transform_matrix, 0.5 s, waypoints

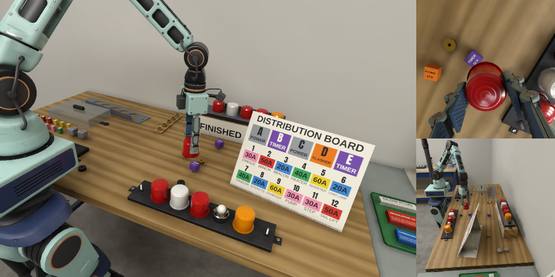R 346 -329 136, 0 1 -100, -75 -66 0, 52. Base. Camera -302 -611 558, 82 29 -49, 37 -93 8
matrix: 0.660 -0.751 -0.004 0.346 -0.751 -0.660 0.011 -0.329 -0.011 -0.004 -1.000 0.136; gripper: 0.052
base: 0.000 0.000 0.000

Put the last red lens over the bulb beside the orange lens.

matrix: 0.660 -0.751 -0.006 0.239 -0.751 -0.660 0.005 -0.501 -0.008 0.001 -1.000 0.124; gripper: 0.046
